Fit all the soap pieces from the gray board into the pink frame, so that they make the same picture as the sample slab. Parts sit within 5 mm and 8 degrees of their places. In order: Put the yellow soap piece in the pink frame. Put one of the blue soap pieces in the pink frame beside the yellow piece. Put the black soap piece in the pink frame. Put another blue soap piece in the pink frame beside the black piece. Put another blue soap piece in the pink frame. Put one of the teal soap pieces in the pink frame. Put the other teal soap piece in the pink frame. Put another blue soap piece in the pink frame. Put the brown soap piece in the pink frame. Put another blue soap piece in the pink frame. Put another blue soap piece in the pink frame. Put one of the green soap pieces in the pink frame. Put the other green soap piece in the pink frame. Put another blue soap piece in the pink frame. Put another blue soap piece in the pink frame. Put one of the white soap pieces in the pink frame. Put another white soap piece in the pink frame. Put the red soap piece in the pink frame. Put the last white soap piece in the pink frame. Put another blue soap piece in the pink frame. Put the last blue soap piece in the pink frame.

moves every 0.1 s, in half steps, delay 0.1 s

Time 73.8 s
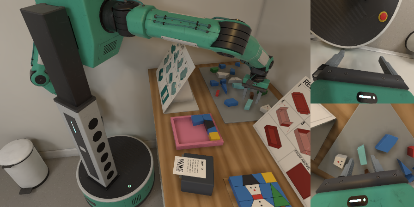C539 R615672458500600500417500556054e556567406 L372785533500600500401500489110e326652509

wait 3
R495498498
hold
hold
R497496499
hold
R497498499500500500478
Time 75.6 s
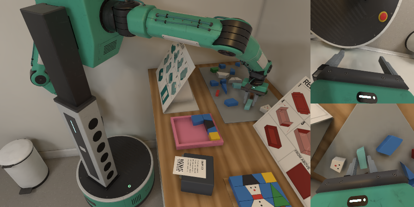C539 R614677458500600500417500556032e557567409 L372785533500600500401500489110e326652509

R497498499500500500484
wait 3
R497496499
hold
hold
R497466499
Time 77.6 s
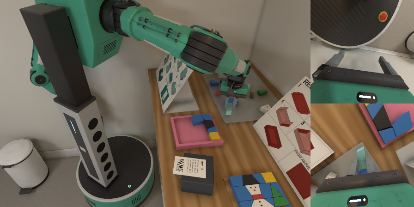C539 R576666436500600500404500529022e522561374 L372785532500600500401500489110e326652509

R378500467500476500500e423472462
R378500474499476503500e428468466
R378498479499478503500e432470475
R377498486500478500500e434466478
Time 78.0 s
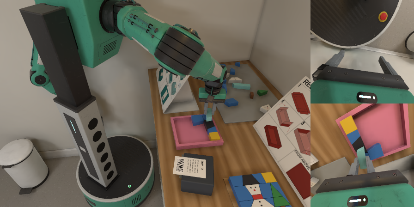C539 R553666430500600500401500514022e510557368 L372785532500600500401500489110e326652509

R378498492500476500500e439470483
R394498497501480502500e451478488
R417500501501486502500
R445504502500490500500
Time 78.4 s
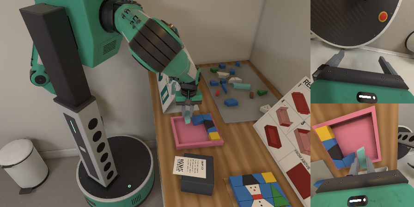C539 R526666427500600500400500497022e495550364 L372785532500600500401500489110e326652509

R465506503498492501500
R480510501
R489512501
R496508502
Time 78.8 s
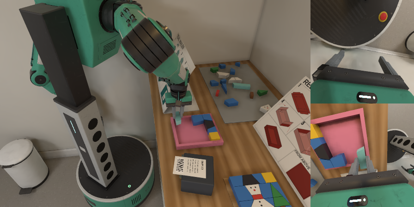C539 R519668427500600500400500492022e494551363 L372785532500600500401500489110e326652509

hold
hold
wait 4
R501500502
R502500504
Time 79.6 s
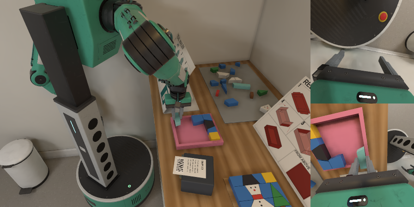C539 R519669427500600500400500492022e494552363 L372785532500600500401500489110e326652509

hold
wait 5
R498500501
R496504502500498500500
R498506501
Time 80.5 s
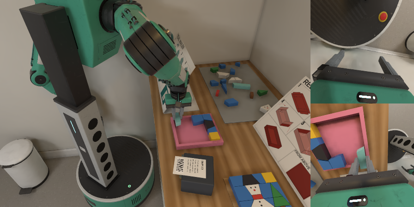C539 R519670427500600500400500492022e494552363 L372785532500600500401500489110e326652509

R498510501
R498516501
R498520501
R497522504
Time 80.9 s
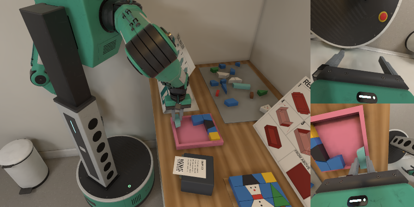C539 R519672427500600500400500491022e495554363 L372785532500600500401500489110e326652509

R496522505
R496514505
hold
R496500502
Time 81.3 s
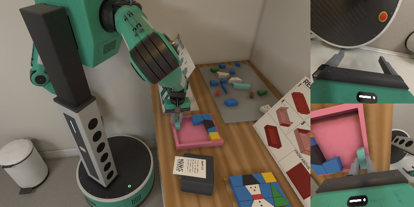C539 R518677428500600500400500491022e497559363 L372785532500600500401500489110e326652509

hold
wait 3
R496500502501500502510
R496500502501500502506
hold
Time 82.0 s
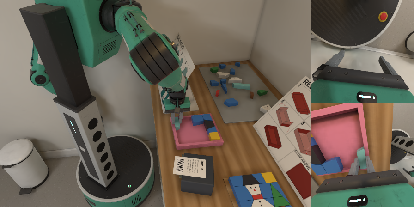C539 R518677428500600500400500491032e497559363 L372785532500600500401500489110e326652509

hold
hold
hold
R501478502499500498504
R501462502
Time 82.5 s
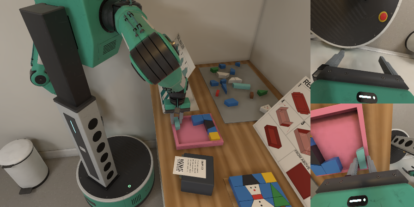C539 R518676428500600500400500491031e496557363 L372785532500600500401500489110e326652509

R504466500500500500500
R518478500
R543484495
R568488496500498500500
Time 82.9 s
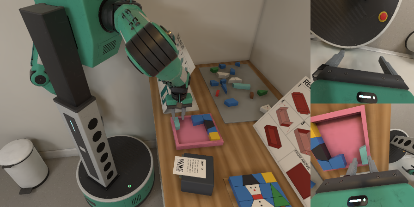C539 R521670428500600500400500491032e496553364 L372785532500600500401500489110e326652509

R596492501500494500500
R615496512500492500500
R621498524500488500500
R621500536500486500500
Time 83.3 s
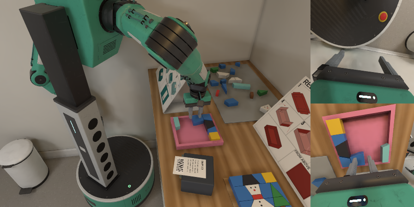C539 R546669429499600500401499485032e511552369 L372785532500600500401500489110e326652509

R614498548499482498500e582528540
R609498560499478498500e579534542
R604498567499474498500
R601498575499472498500
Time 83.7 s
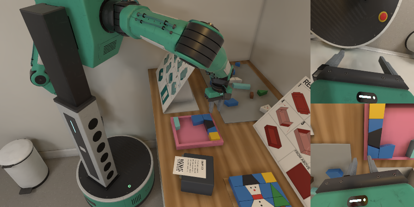C539 R568669439499600500404499472032e525557376 L372785532500600500401500489110e326653509

R593498582500468500500
R589498587502464499500
R584498591502460499500
R579498594499458498500
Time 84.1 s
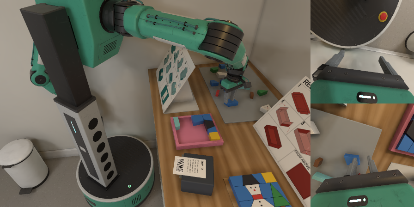C539 R591669460499600500416500445032e547563395 L372785533500600500401500489110e326652509

R577498598499454498500
R573498599502452499500
R569496601502448499500e557518599
R567496600499446498500e551510604
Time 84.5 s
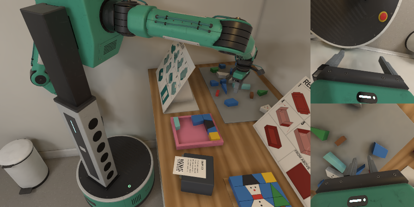C539 R605669479499600500437500422032e558567410 L372785533500600500401500489110e326652509

R556496588501450497500e537510591
R541498569502458499500
R525502543500472500500
R517506527499482498500
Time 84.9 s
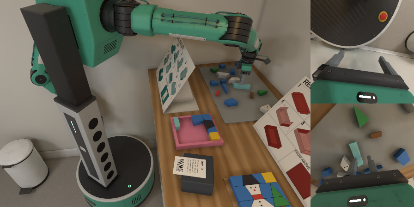C539 R617669498499600500469500405032e567570433 L372785533500600500401500489110e326652509

R507510514501490497500
R502510508
R500506500
R497500499500498500500
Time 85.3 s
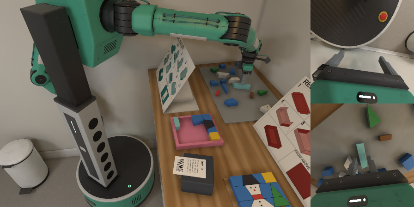C539 R619672500500600500474500404032e568571436 L372785533500600500401500489110e326652509

hold
hold
R497498499
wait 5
R495496498
hold
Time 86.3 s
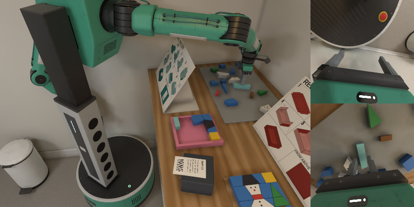C539 R619672500500600500474500403032e568571436 L372785533500600500401500489110e326652509

hold
hold
R499506498
R498514496
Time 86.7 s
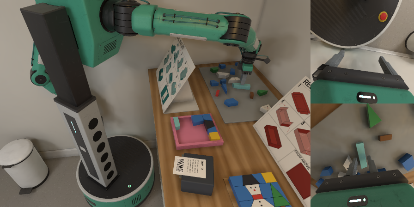C539 R618672499500600500474500403032e568572436 L372785533500600500401500489110e326652509

R496520497
R496520500
R496512502
R497502499
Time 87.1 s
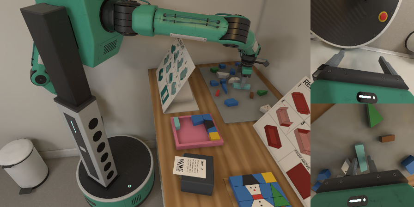C539 R618677499500600500475500403032e568573437 L372785533500600500401500489110e326652509

hold
hold
hold
R498496501500500500484
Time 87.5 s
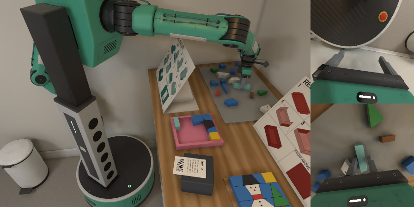C539 R618677499500600500474500403032e568573437 L372785533500600500401500489110e326652509

hold
R497498499
hold
R497498499500500500493
R497498499500500500504
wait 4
R497466499
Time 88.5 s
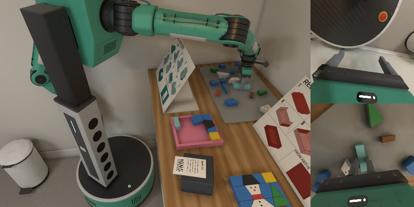C539 R618677499500600500474500403023e568573437 L372785533500600500401500489110e326652509

R497440499
R494446492500502500500
R488470481500504500500
R477482465500512500500
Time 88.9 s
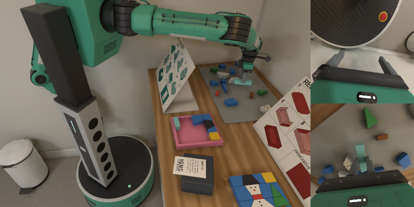C539 R617667497500600500473500404023e567570432 L372785533500600500401500489110e326652509

R462486441500518500500
R443490417500526500500
R426494403500532500500
R417496399500534500500
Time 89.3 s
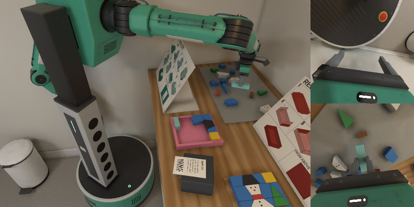C539 R606666481500600500456500410023e559567413 L372785533500600500401500489110e326652509

R415498403500532500500
R410498407498534501500e433488407 Le498500501
R409498410498534501500
R406498412501534502500
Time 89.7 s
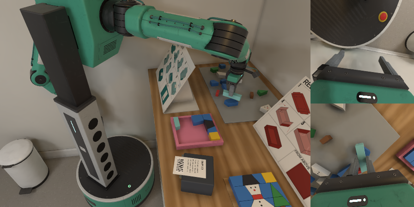C539 R588666461501600500434500424023e545564393 L372785533500600500401500489110e326652509

R402498409501534502500
R401498412500534500500e412480427
R401498416500532500500e409480435
R401498419500532500500e406474441
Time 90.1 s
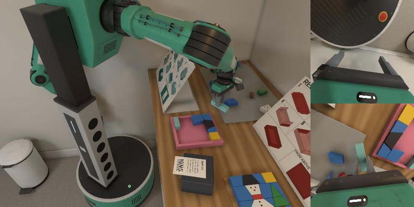C539 R567666442500600500418501443023e526559376 L372785533500600500401500489110e326652509

R399498420498534501500e401470446
R398498423498534501500e395472451
R396498424500534500500
R394498425500534500500e408444476
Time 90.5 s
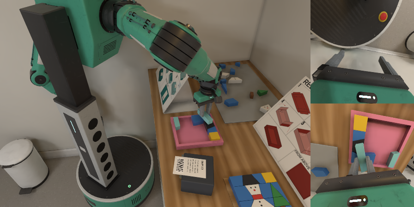C539 R548666426500600500407500463023e509554368 L372785532500600500401500489110e326652509

R397498430500532500500e445418499
R411498443499528503500e473414510
R429498456499522503500e487434514
R450502470500516500500e498458513
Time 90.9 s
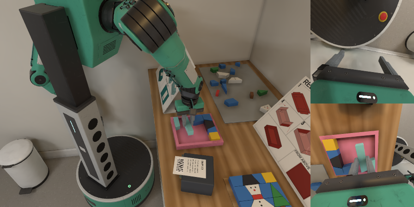C539 R526666411500600500401500487023e494536367 L372785532500600500401500489110e326652509

R468506483500510500500e498484505
R482510491e496504497
R491512496e498512496
R497508499e501510497
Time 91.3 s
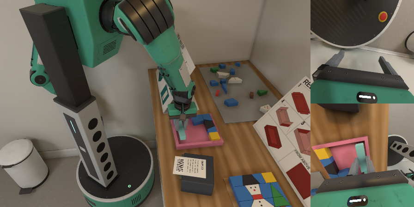C539 R521669408500600500400500491023e493535367 L372785532500600500401500489110e326652509

Re502504499
hold
R499498503500502500500
hold
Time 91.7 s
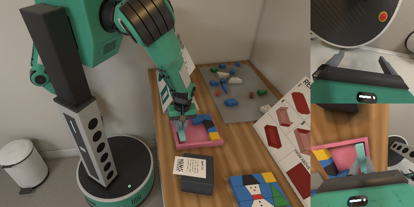C539 R521669408500600500400500492023e494536367 L372785532500600500401500489110e326652509

hold
hold
hold
R500498504
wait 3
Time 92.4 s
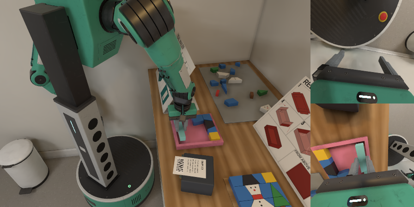C539 R521669408500600500400500492023e494536367 L372785532500600500401500489110e326652509

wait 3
R499502503
R499504503500498500500
R499506503
R499510503
R498516501
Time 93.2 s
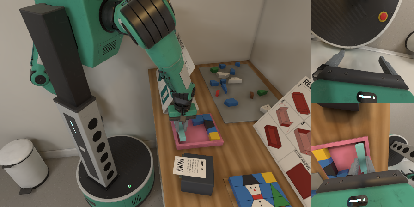C539 R521671409500600500400500491023e494538366 L372785532500600500401500489110e326652509

R498520501
R496522502
R493520499
R493512499
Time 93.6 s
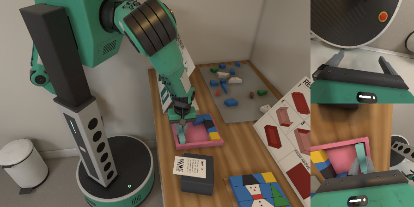C539 R521676409500600500400500491023e495543365 L372785532500600500401500489110e326652509

R494506501
hold
hold
hold
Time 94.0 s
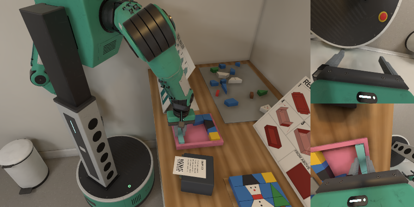C539 R520677408500600501400500491023e495544365 L372785532500600500401500489110e326652509

R498500501
hold
hold
R498500501500500500510
R498500501500500500505
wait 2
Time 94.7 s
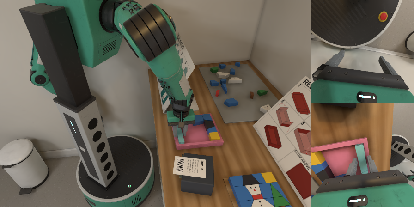C539 R520677408500600501400500491027e495544365 L372785532500600500401500489110e326652509

hold
hold
R498480501
R501464502e498464508
R507464505e503466510
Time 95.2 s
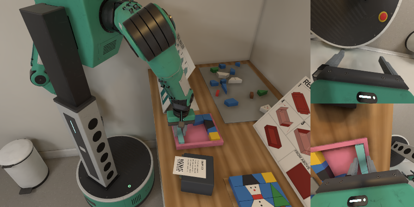C539 R520675408500600501400500491028e494540366 L372785532500600500401500489110e326652509

R517476511e511480508
R540484520e531492511
R565488529498496501500
R589494544498492501500
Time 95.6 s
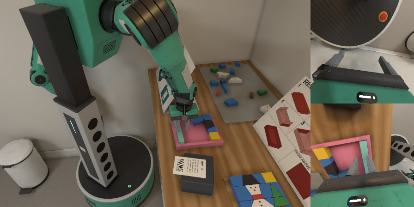C539 R526670411500600500400500491028e501537368 L372785532500600500401500489110e326652509

R604498560500488500500
R609498574499482498500
R604498581499476498500
R596498587502470499500
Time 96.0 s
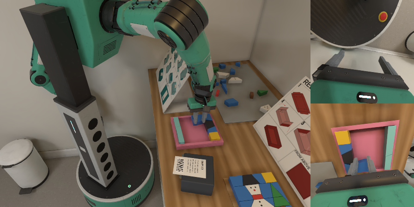C539 R549669424500600500402499480028e520544375 L372785532500600500401500489110e326652509

R588498594502466499500e580544544
R583498601500460500500e575550544
R579498606499454498500
R570498610501448497500
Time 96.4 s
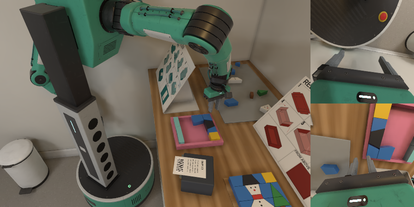C539 R568669445499600500411499454028e537554385 L372785533500600500401500489110e326652509

R562498612500444500500
R555498616500438500500
R549498619502432499500
R543498620502426499500
